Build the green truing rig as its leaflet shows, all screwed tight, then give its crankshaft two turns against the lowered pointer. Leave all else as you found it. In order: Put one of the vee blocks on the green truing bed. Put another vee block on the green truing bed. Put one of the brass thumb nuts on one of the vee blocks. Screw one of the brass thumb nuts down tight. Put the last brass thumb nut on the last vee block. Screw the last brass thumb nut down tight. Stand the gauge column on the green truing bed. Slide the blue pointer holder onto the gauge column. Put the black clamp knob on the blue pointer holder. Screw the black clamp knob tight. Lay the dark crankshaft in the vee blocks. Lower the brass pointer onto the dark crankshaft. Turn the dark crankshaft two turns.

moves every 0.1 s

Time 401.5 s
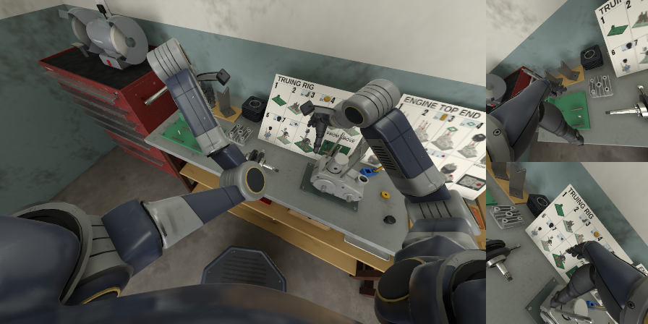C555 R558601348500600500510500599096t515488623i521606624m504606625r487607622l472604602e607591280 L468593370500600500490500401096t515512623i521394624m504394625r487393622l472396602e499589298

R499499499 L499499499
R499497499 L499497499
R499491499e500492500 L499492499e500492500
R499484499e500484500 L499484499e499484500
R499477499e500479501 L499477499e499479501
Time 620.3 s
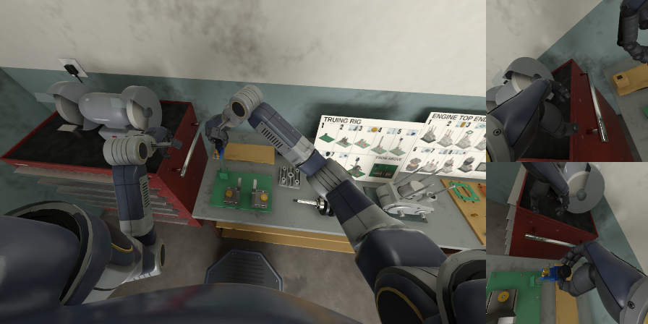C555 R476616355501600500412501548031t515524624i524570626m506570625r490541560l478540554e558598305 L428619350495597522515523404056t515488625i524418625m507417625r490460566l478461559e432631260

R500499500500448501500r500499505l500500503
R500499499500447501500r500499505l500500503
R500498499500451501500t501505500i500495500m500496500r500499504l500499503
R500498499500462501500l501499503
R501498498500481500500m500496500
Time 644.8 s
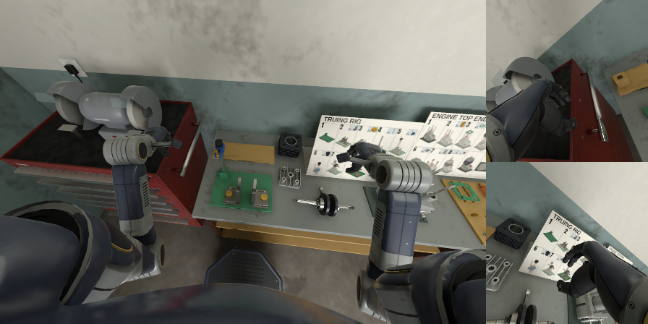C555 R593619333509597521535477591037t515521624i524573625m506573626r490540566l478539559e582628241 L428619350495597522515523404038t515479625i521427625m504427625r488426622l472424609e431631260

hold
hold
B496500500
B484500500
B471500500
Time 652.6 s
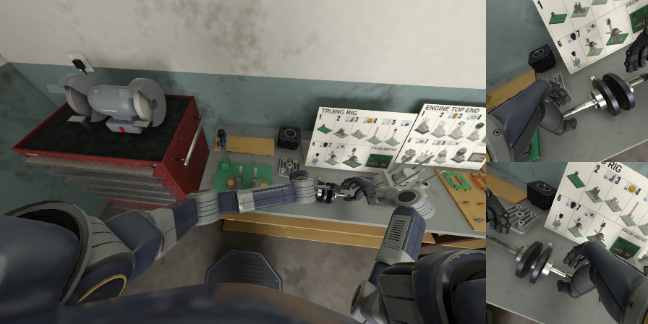C555 R609665325474597503513500599038t515521624i521573625m504574625r488574621l472576609e578629235 L565665331525597497487500401038t515479625i521427625m504427625r488426622l472424609e470618293

R499519499 L499520499e501500499
R499516499 L498517499
R499513499 L498513500
R499509499 L499510499
R499505499 L499505499
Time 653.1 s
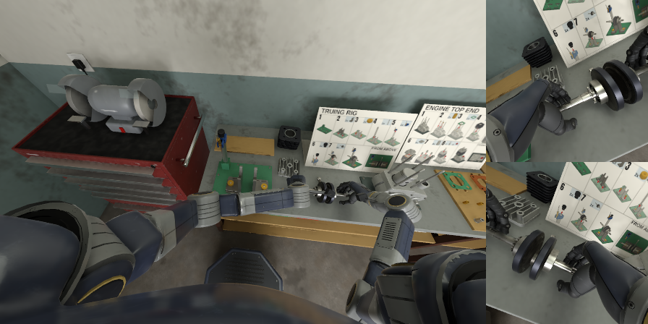C555 R609674325474597503513500599038t515521624i521573625m504574625r488574621l472576609e576630235 L565674331525597497487500401038t515479625i521427625m504427625r488426622l472424609e470618292

R499502499 L499502499
hold
hold
Rt500503500i500497500m500496500r500496500l500496500 Lt500495500i500504500m500504500r500504500l500504500
Rt500504500i500496500r500495500l500495500 Lt500494500i500505500r500505500l500505500
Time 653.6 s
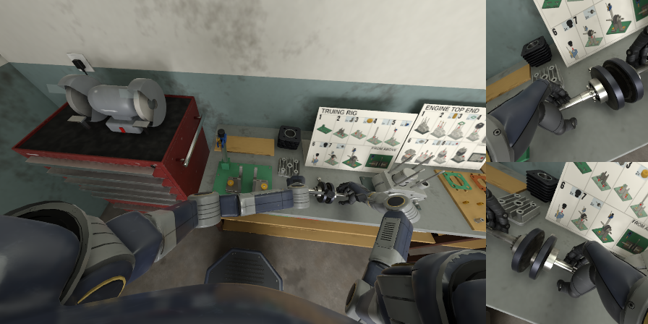C555 R609675325474597503513500599035t515522624i521571625m504572625r488572621l472574609e575630235 L565675331525597497487500401033t515477625i521429625m504429625r488428622l472426609e470618291

Rm500496500r500495500l500495500 Li500505500m500504500r500505500l500505500
Rt500503500i500496500m500496500r500495500l500495500 Lt500495500i500505500m500504500r500505500l500505500
Rt500503500i500496500m500496500r500495500l500495500 Lt500496500i500505500m500504500r500505500l500505500
Rm500496500r500495500l501495500 Lt500496500i500505500m500504500r500505500l500505500
Rt500503500i500496500m500496500r500495500l501495500 Lt500496500i500505500m500504500r500505500l501505500
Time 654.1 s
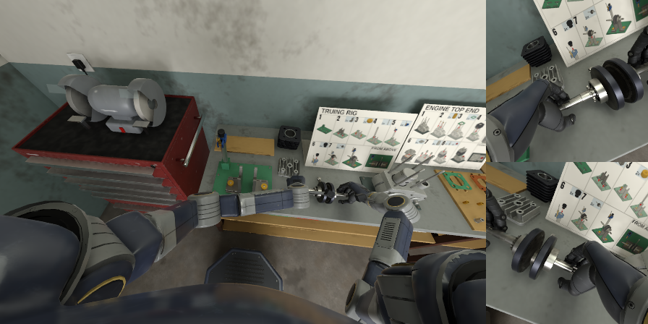C555 R609675325474597503513500599024t515526624i521566625m504566625r488564622l472566609e575630235 L565675331525597497487500401019t515470625i521437626m504435625r488436622l472434609e470618291

Rt500503500i500496500m500496500r500495500l500495500 Lt500496500i500505500m500504500r500505500l501505500
Rt500503500i500496500m500495500r500495500l500495500 Lt500495500i500506500m500504500r500505500l500505500
Rt500504500i500496500m500495500r500495500l500495500 Lt500495500i500506500m500504500r500505500l500505500
Rt500504500i500496500m500495500r500495500l500495500 Lt500495500i500506500m500504500r500505500l500505500
Rt500504500i500496500m500495500r500495500l500495500 Lt500495500i500506500m500504500r500505500l500505500
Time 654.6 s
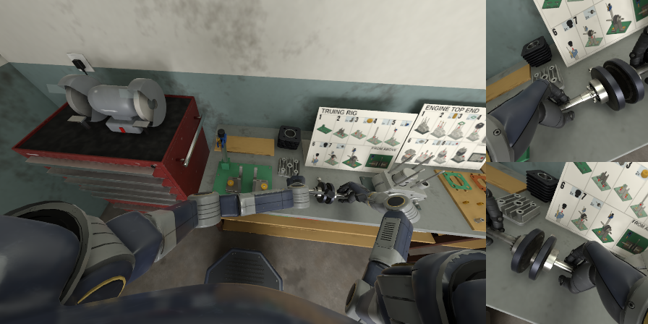C555 R609675325474597503513500599012t515532624i521559625m504558625r488556622l472558609e575630235 L565675331525597497487500401005t515463625i521445626m504441625r488444622l472442609e470618291

Rt500504500i500496500m500495500r500495500l500495500 Lt500495499i500501499m500504500r500506500l500505500
Rt500504500i500496500m500495500r500496500l500496500 Lt500498500m500505500l500504500
Rt500504500i500496500m500495500 Lt500501500m500505500
Rt500504500i500496500m500496500 Lt500502500m500505500
Rt500504500i500495500 Lt501486495i500507498m500502499
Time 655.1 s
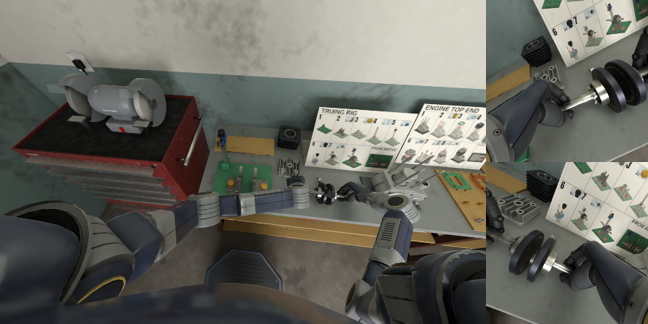C555 R609675325474597503513500599001t515537624i521553625m504551625r488551622l472553609e575630235 L565675331525597497487500401000t515462624i521445625m504449625r488449622l472447609e470618291

Rt500503499i500499499m500500499r500497500l500497500 Lt503472487i499514494m500505496
Rt501515494i500493497m500497498 Lt505463480i499519491m501507495r500502500l500502500
Rt503528486i499486493m500493496 Lt505467481
Rt504533482i499482491m500491496 Li499519491
Lm500506497
